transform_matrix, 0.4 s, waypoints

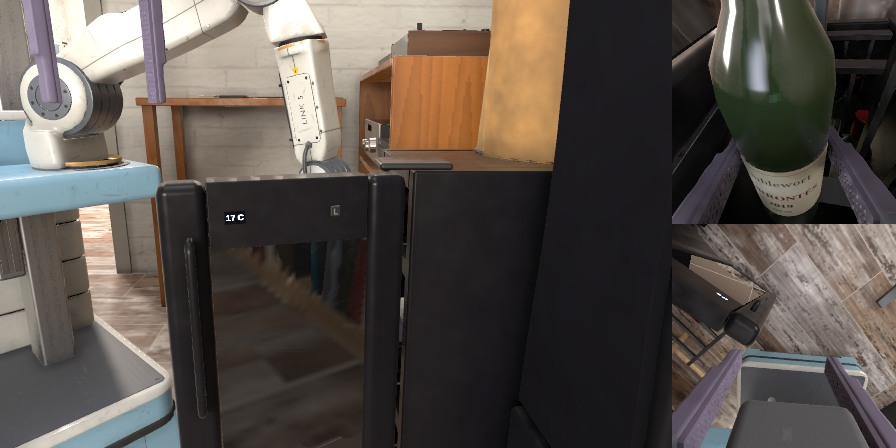R 600 108 711, 0 0 -100, 0 -100 0, 80. L 679 463 375, 45 17 -88, -69 69 -22, 71. Camera 1045 -68 701, -66 71 -25, 73 68 0
right matrix: 1.000 0.000 0.000 0.600 0.000 -1.000 0.000 0.108 0.000 0.000 -1.000 0.711; gripper: 0.080
left matrix: -0.567 -0.689 0.451 0.679 -0.705 0.689 0.168 0.463 -0.427 -0.223 -0.876 0.375; gripper: 0.071

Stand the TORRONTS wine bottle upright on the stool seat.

right matrix: 1.000 0.001 0.000 0.600 0.001 -1.000 0.001 0.108 0.000 -0.001 -1.000 0.712
left matrix: -0.661 -0.665 0.347 0.577 -0.746 0.628 -0.219 0.380 -0.073 -0.404 -0.912 0.437; gripper: 0.061
